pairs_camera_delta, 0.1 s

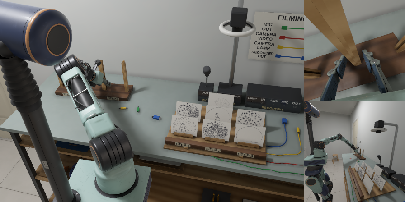R -276 -99 1729, 23 18 96, 96 12 -25, 50. Base. Camera 1021, -5 -79 -61

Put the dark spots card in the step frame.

position x=+0 y=+0 z=-3 rotation rx=+0.0 ry=+0.1 rz=+0.0 grip=+5 | base forward=+0 left=+0 turn_left=+0.0
